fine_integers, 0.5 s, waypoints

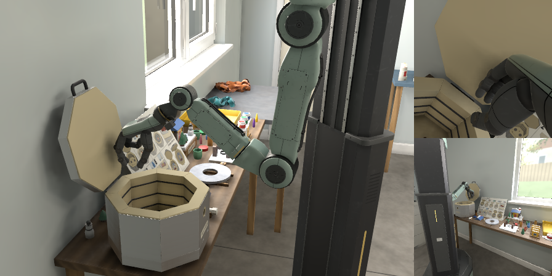R 438 -315 257, 14 -7 -99, 79 -59 15, 28, tips 19 33 149, 30 79 150, 8 80 149, -14 48 80. Base. Camera 833 891 846, -44 -81 -38, -88 47 1
43767,-31488,25681,26885,13589,1344,2795,1936,3259,14864,3039,7928,14970,780,8000,14938,-1367,4836,7977,0,0,0

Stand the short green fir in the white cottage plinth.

38529,-37900,22313,21027,19775,1321,2777,1897,3281,14826,3038,7948,14975,778,8012,14940,-1368,4835,7903,-26,0,-1
